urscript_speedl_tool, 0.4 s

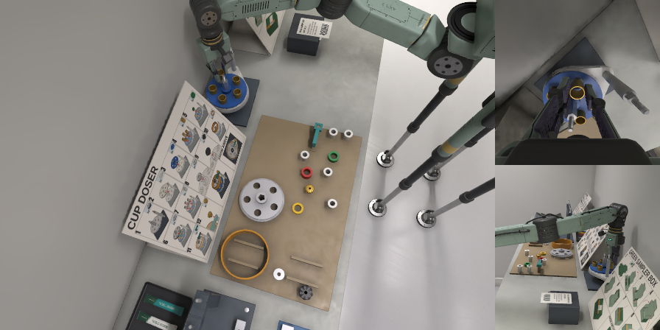R -148 842 680, 0 100 0, 82 0 58, 24. Base. Camera 961, -6 92 38, 100 7 0

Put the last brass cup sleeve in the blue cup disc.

speedl(in_tool([0.002, 0.000, 0.014, 0.00, 0.00, 0.00]), a=5)
rq_move(220)
set_base([0.000, 0.000, 0.000])
